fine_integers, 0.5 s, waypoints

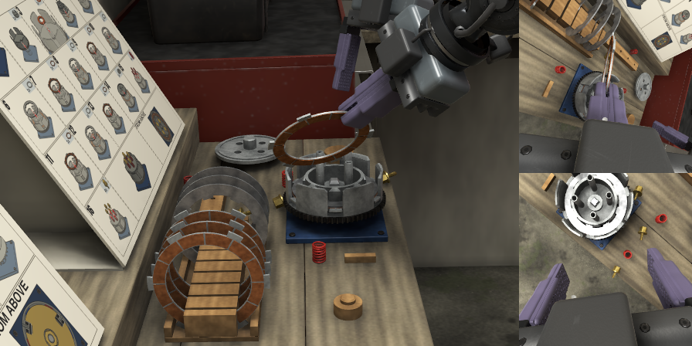R 384 -128 151, 22 26 -94, 77 -64 0, 94. L 420 65 186, 65 -37 -67, 21 -75 62, 2. Base. Camera 472 873 468, 6 -92 -40, -100 -5 -5
38375,-12797,15131,-26806,-12481,-4719,9375,41958,6476,18562,23819,5716,7992,205,0,0,0

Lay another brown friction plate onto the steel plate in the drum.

38408,-12768,15161,-26809,-12480,-4732,9375,39610,-1493,13586,17858,9029,7307,0,1,0,0
